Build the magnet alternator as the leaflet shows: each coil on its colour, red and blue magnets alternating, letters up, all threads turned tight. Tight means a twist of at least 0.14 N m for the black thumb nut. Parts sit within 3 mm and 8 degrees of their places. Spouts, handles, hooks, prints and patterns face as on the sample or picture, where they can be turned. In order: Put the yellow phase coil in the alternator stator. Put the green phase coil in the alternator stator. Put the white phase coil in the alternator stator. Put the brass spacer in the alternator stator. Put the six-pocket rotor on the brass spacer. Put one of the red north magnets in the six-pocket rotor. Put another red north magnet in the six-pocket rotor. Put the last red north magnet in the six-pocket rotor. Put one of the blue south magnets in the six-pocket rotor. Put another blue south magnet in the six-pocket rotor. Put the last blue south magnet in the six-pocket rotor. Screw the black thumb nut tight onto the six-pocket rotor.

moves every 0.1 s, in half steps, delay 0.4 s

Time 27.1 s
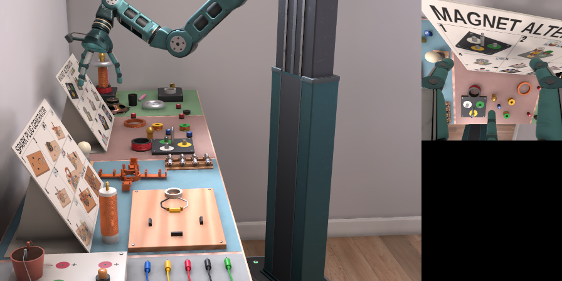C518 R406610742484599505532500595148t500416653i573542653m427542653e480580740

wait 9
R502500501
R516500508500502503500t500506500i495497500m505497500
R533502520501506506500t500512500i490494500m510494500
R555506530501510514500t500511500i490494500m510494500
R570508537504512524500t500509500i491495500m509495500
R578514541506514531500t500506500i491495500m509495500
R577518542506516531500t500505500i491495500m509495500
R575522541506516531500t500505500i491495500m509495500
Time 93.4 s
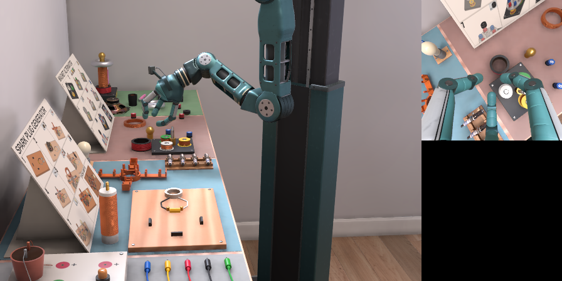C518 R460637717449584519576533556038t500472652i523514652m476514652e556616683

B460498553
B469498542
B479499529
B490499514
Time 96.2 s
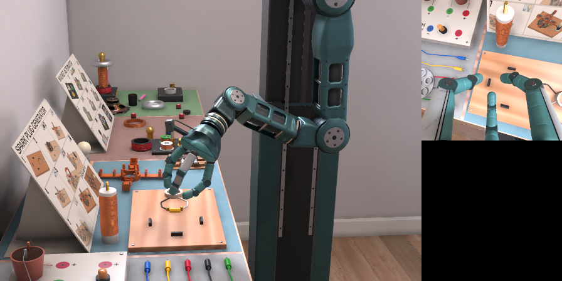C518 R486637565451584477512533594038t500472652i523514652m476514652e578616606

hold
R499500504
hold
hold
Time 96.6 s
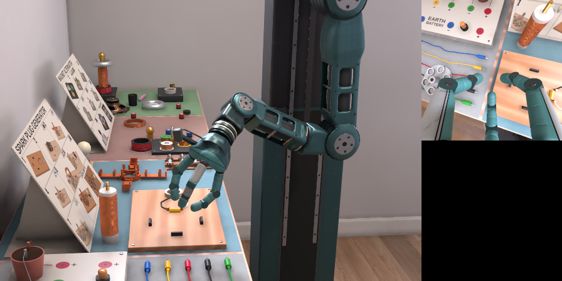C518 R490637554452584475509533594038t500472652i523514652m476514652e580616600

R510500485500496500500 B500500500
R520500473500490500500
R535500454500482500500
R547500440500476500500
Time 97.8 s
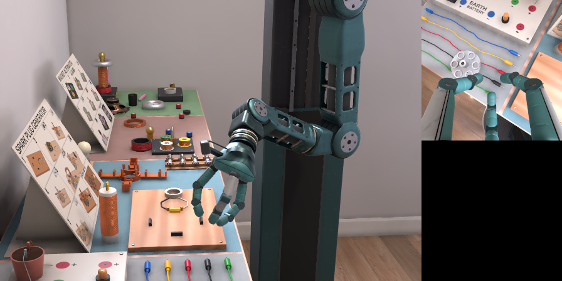C518 R507638532462584462480533592038t500472652i523514652m476514652e579616602

R511514486
hold
hold
hold
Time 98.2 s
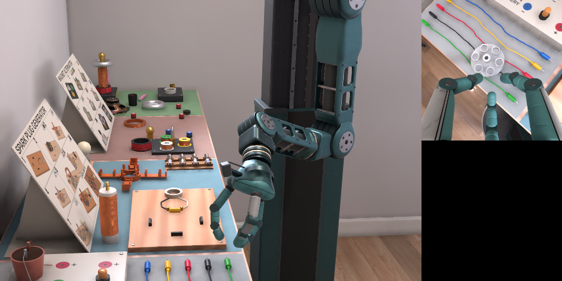C518 R516644520470586459467531589038t500472652i523514652m476514652e576616601

R492504491504500498500
R485506480508500494500
R477508471516500487500
R471510466524500484500
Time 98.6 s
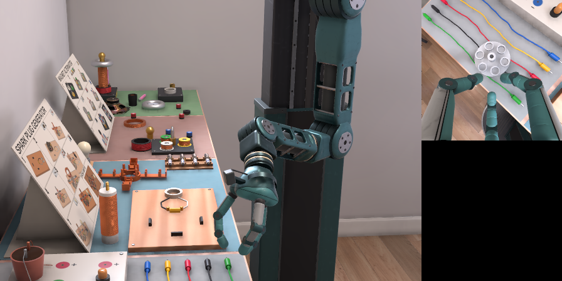C518 R517645519471587459466531589038t500472652i523514652m476514652e576616601

R469514462528500479500
R469516462529502477500
R469520462531502479500
R472524464529500480500
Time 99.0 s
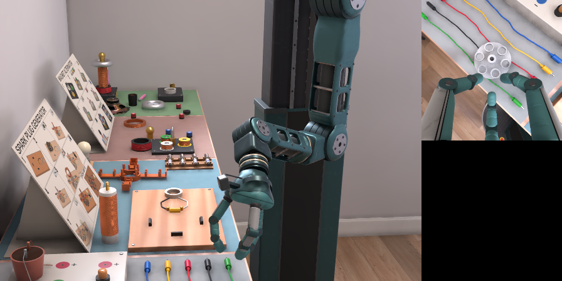C518 R514647515477591467468525591038t500472652i523514652m476514652e566615592

R477534471525500482500
R482542480520500485500
R490544490
R498538496503500497500
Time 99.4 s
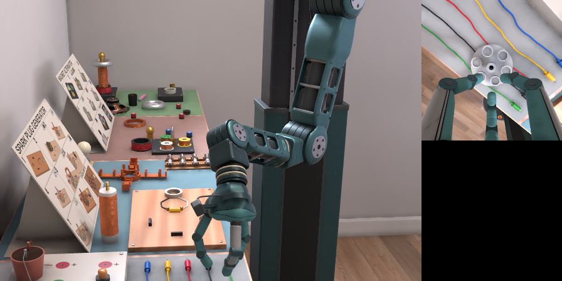C518 R508651507491599488471509595038t500472652i523514652m476514652e551609575

R502522501500500500500
hold
hold
hold
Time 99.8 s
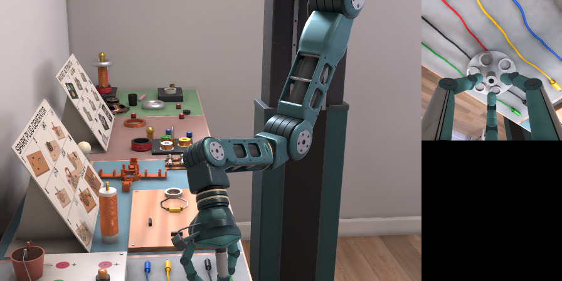C518 R505660504500600500472500596038t500472652i523514652m476514652e545605569

Rt500502500i498499500m502499500
R500502500t500508500i493496500m507496500
Rt500511500i490494500m510494500
Rt500505498i493496497m507496497
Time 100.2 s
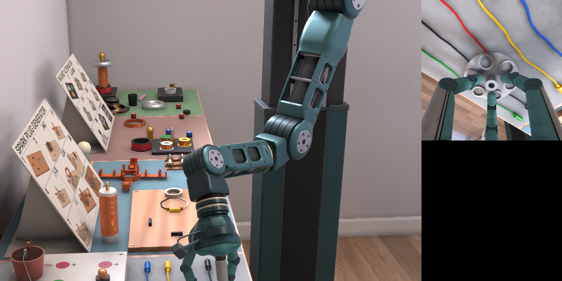C518 R505662504500600500472500596038t500472652i523514652m476514652e545605569

Rt500501500i499500500m501500500
Rt500502499i497498499m502499499
Rt500511496i487492494m512493494
Rt500519492i477487487m522487487
Rt500521489i475485483m525485484
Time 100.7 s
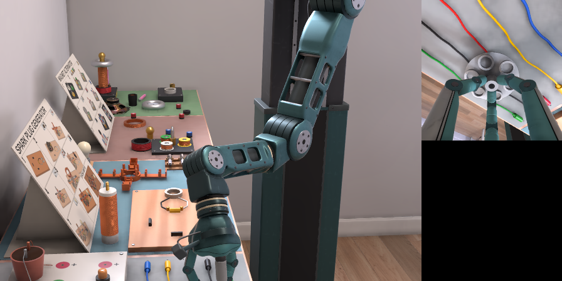C518 R505662504500600500472500596021t500480652i516509652m484509651e545605569

hold
hold
R500482500t500513494i483490490m516490491
R500464500499500502500
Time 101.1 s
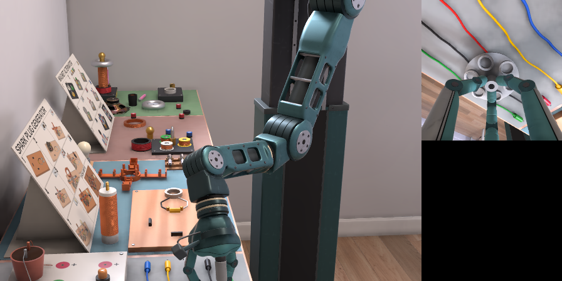C518 R505662504500600500472500596017t500483652i515508651m486508651e545605569

R503448500492500506500
R504440501484500510500t500514493m517490490
R507438501476500516500t500516492i480488488m519489488
R508442499473498520500t500518491i478487486m522487486
R513448497472496521500t500520489i476486483m524486484
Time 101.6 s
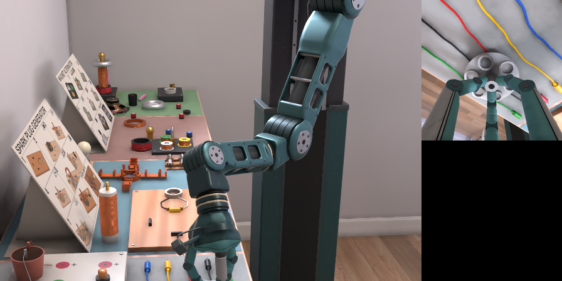C518 R505657504499600499472501596018t500482652i515509652m485508651e546606570

R512448495471496520500
R518452491472496518500
R521456487472494518500i476486484
R528464485473492520500
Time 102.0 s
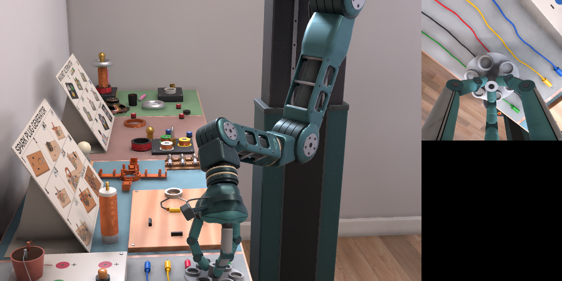C518 R506645503487597482470514594017t500482652i515508651m486508651e553610577

R534470481476490516500
R533480478483490512500
R529490480489492504500
R517498488496494502500
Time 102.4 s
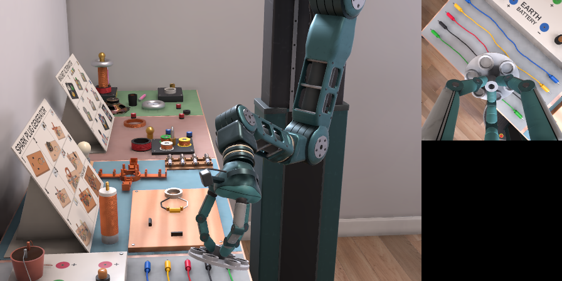C518 R510635500475589461464528589017t500483652i515508651m486508651e560613584

hold
hold
R502498501
hold
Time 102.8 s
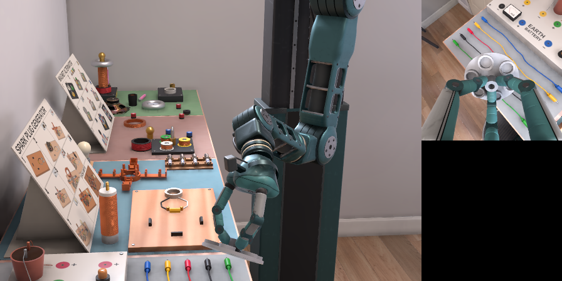C518 R516631496472582450456535583017t500483652i515508651m486508651e564614587

B497500499
R500500500 B492500498
B486500496
B481500494
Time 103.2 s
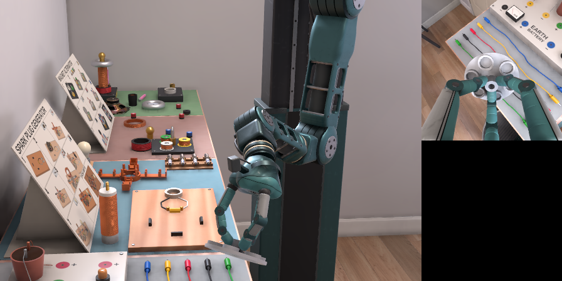C518 R516631496472582450455535582017t500483652i515508651m486508651e564614587

B475500493
B469500492
B464500490
B459500488
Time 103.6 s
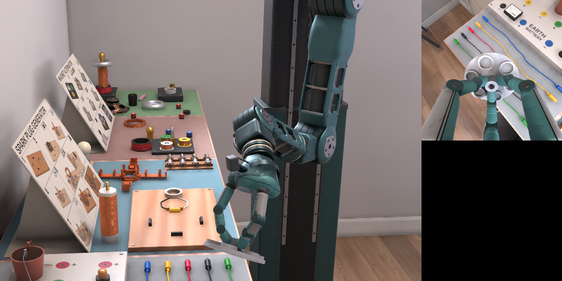C518 R515631500472582450456535583017t500483652i515508651m486508651e562614592

B454501487
B449501485
B446501485
B442501484
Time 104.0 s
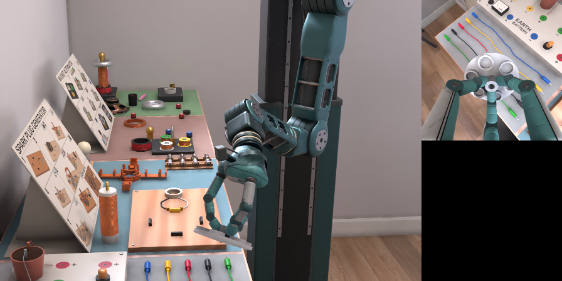C518 R509631515470582451458535584017t500483652i515508651m486508651e559614606

B438501482
B434501481
B431501481
B429501480
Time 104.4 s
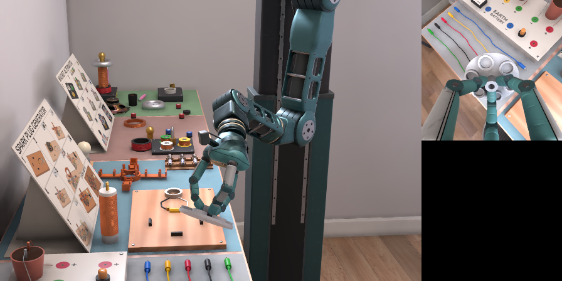C518 R501631539468582452462535586017t500483652i515508651m486508651e554614629

B427501479
B426502478
R500498500 B424502477
B424502479
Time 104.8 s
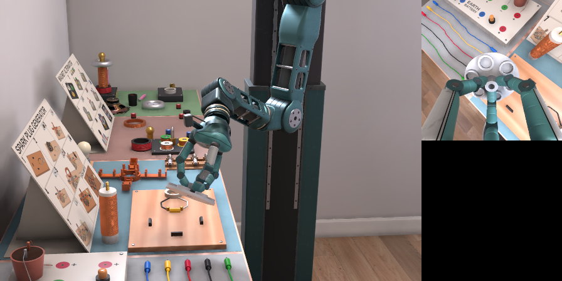C518 R492631571466582454467535588017t500483652i515508651m486508651e550614658

B423501480
B424502479
B424502477
B425502478
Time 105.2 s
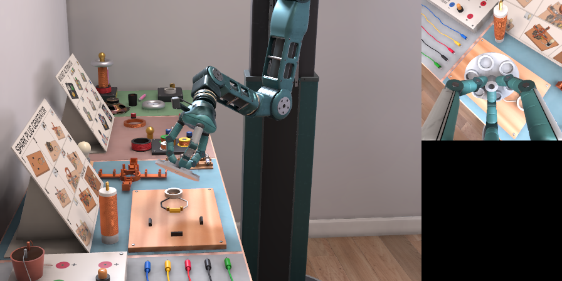C518 R483631607463582457473535590017t500483652i515508651m486508651e548614691

B426501481
B429501481
B431501480
B433502480
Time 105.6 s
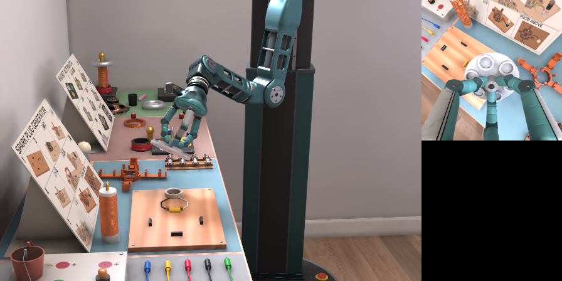C518 R477631645460582459478535591017t500483652i515508651m486508651e547614724

B436501481
B440501484
R501500498 B444501485
B448501484
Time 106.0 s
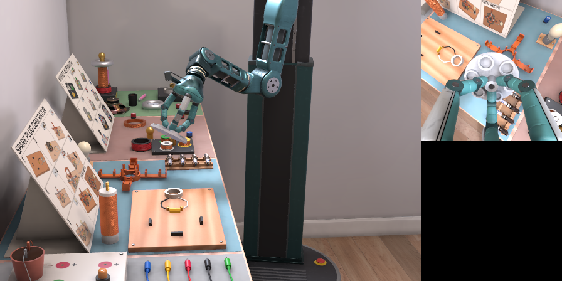C518 R475631680458582461484535592017t500483652i515508651m486508651e548614754

B453501487
B458501488
B463501490
B467501492
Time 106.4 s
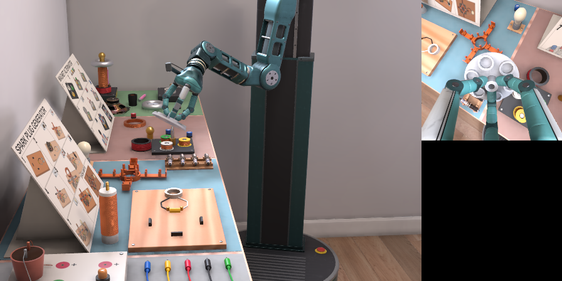C518 R473631709456582464489535593017t500483652i515508651m486508651e551614779

B473501494
B478500495
B484500496
B490500496
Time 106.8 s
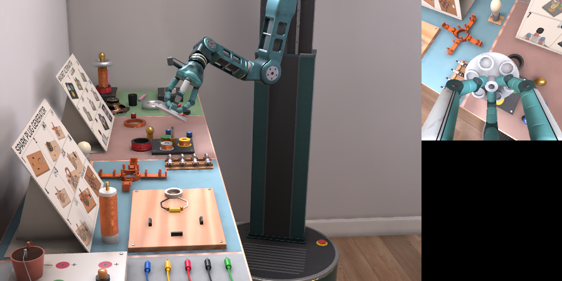C518 R473631730454582465492535593017t500483652i515508651m486508651e553614795

hold
hold
hold
hold
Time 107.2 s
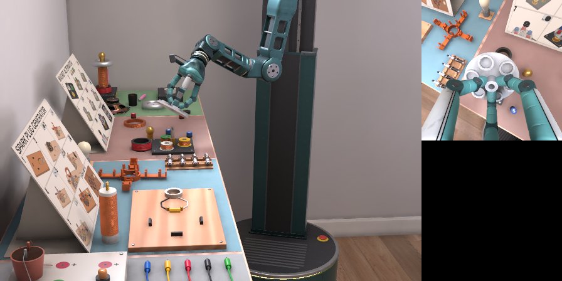C518 R474631739454582466493535593017t500483652i515508651m486508651e555614802

hold
hold
hold
hold
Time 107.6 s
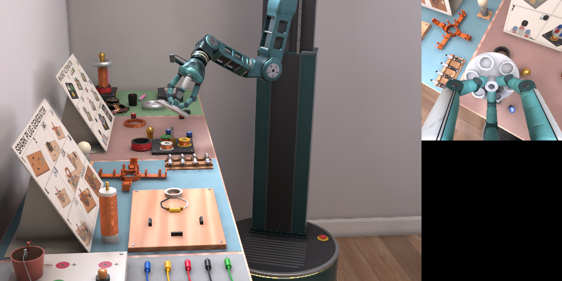C518 R474631739454582466493535593017t500483652i515508651m486508651e555614803

hold
R499500494502500494500
R496500489506502489500
R493500486511504480500
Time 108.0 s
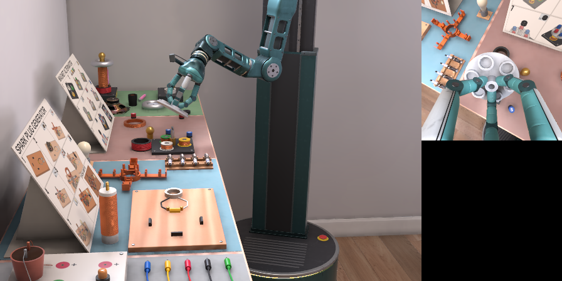C518 R474631740454582466493535593017t500483652i515508651m486508651e555614803

R493500486513506475500
R493502486517506470500
R494504485518508468500
R494504485520508470500
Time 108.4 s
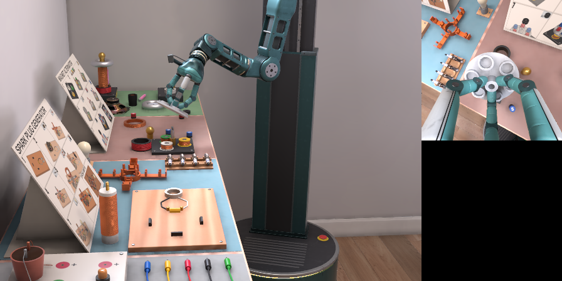C518 R474631738458585469496532595017t500483652i515508651m486508651e550613800

R495504488519508471500
R495506488519508471500
R495508491519508474500
R495508491517506480500
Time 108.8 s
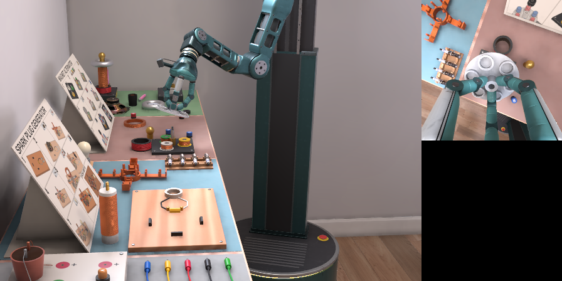C518 R473633736477596482507520598017t500483652i515508651m486508651e538608792

R498508490510504488500
R499504494505502494500
hold
hold
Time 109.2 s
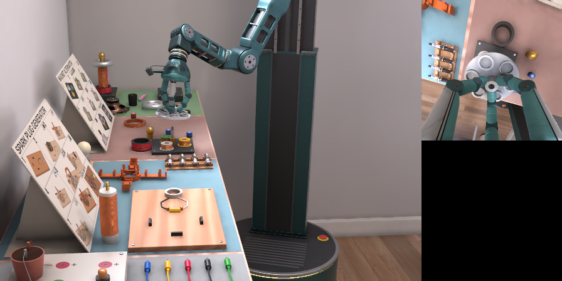C518 R472635734496600497515504599017t500483652i515508651m486508651e529601784

hold
R497516503
R496532502
R497536503
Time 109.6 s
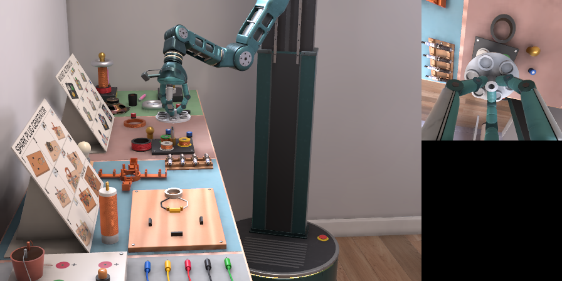C518 R472635733500600501516499599017t500483652i515508651m486508651e527600783

R499528502
R502524501
R500524500
R500532500
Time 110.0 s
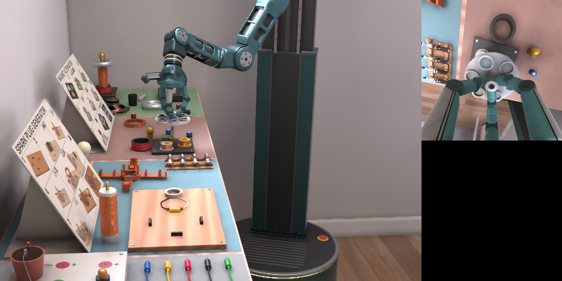C518 R471640733500600500516500599017t500483652i515508651m486508651e528601784

R500540500
R502540501
R502530501
R502516501
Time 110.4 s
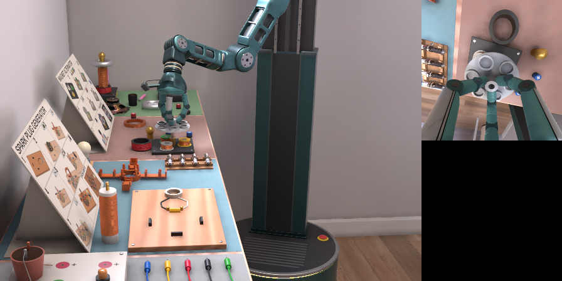C518 R471646733500600500516500599017t500483652i515508651m486508651e529602785

hold
hold
hold
R502498501500498500500t500511495i488493494m513492493
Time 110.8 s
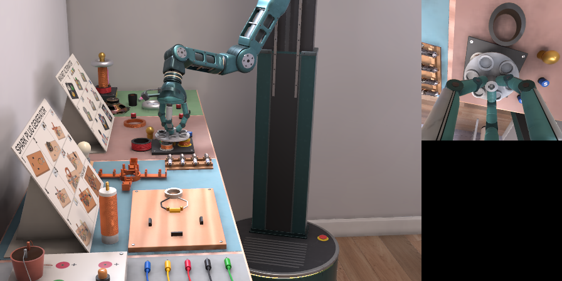C518 R471653733500600500516500599017t500483652i515508651m486508651e530602785

Rt500501500i499500500m501500500
Rt500499500i501500500m499500500
Rt500499500i501501500m499501500
Rt500498499i501501499m498501499
Rt500498499i502501499
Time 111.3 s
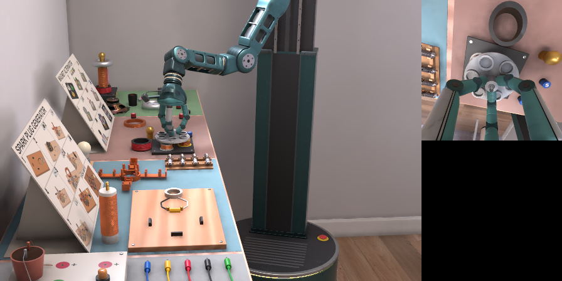C518 R471653733500600500515500599018t500482652i515509652m486508651e530602785

Rt500497499i503502499m497502500
R500494500i502501500
R500478500t500498501i502501501m497502501
R498460506499502502500i502501501m497502501
R491448526496506505500t500499501i502501501
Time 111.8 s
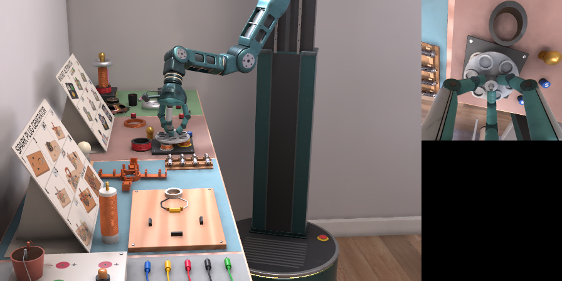C518 R472653733500600500515500599025t500478651i518510651m483510651e530602785

R485448550491512511500
R477464569488518518500
R475482581485522524500
R477494582484522526500
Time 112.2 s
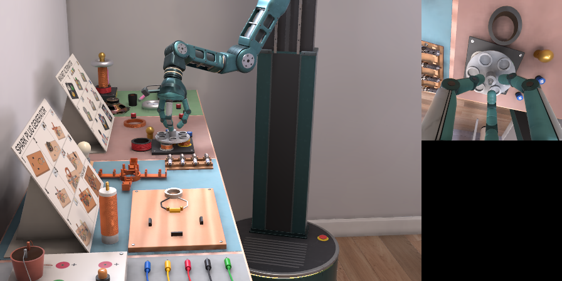C518 R471646735499600499517501598031t500476652i520512652m479512652e530603786

R476498579486524527500
R476500579486524527500
R475502578487524528500
R476502579489524530500
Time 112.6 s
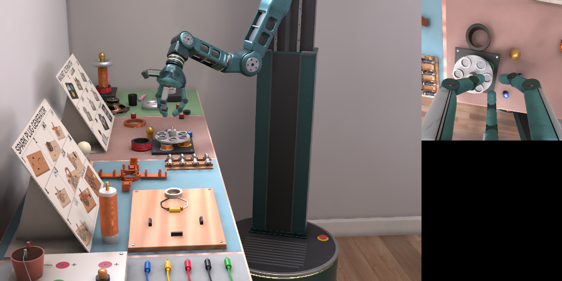C518 R465640751482598489530516594032t500476652i521512652m479512652e538609797

R475502581489524530500
R472502584490526528500
R470502590491528524500
R467502597494530513500
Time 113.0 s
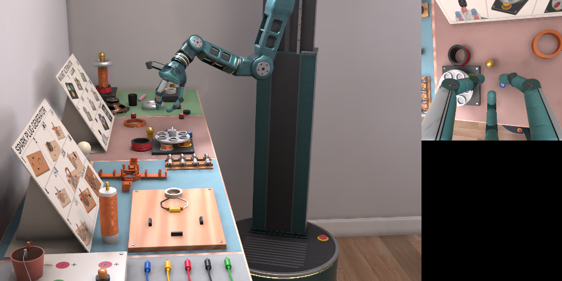C518 R459640767461591485541532585032t500476652i521512652m479512652e551614805

R463502604498530506500
R460500605498530499500
R462502603498530493500
R461508600499528489500
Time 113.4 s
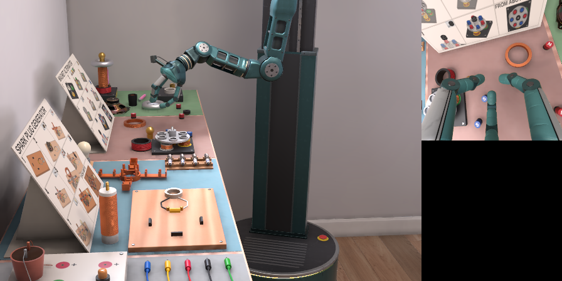C518 R453640786444582488551545574032t500476652i521512652m479512652e558615809

R467516590500524487500
R476522566500518490500
R487524541501512496500
R496514517
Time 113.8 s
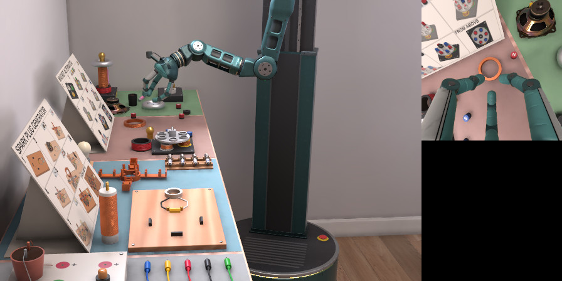C518 R444641808446584499567544560032t500476652i521512652m479512652e551614812

R499504504
hold
hold
R492502501501500493500
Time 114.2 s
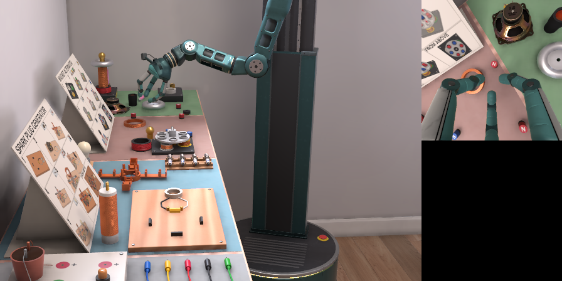C518 R441646819450586503574541554032t500476652i521512652m479512652e547613814

R481506505499500486500
R469508506498500477500
R467512509497500469500
R464512509497502463500
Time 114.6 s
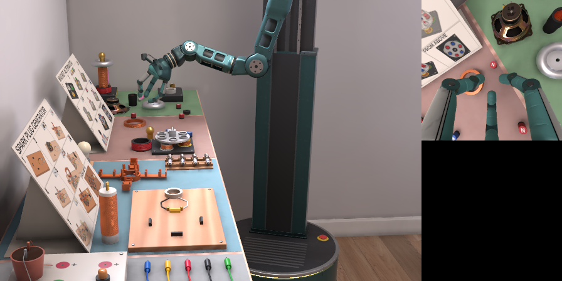C518 R440646819451587504574539554032t500476652i521512652m479512652e546612814

R464514509497502463500
R465518508497502463500
R469524506497500463500
R478538505499500470500
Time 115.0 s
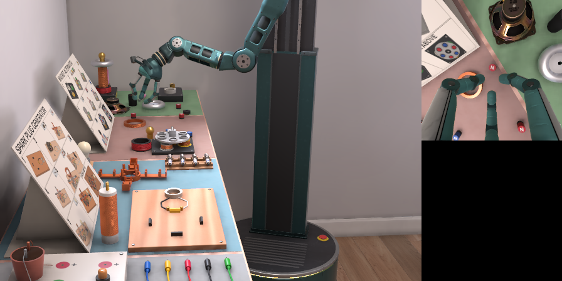C518 R434648820470595502581524553032t500476652i521512652m479512652e530606817

R487554503499500479500
R497556500499500489500
R500544500
R503526500
